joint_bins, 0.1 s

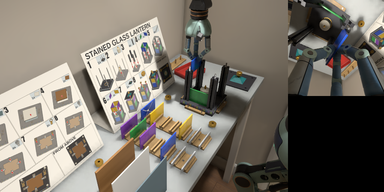R joints 9 6 113 2 53 0, 382 -59 969, -4 1 -100, 98 -18 -4, 1, tips 0 -9 146, 7 5 145, -5 5 146. Torso joints 216. Base. Camera 158 774 1396, 39 -71 -58, -89 -46 -3

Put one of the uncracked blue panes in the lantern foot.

128 134 132 128 119 128 0 128 128 128 128 128 128 128 128 128 128 128 128 128
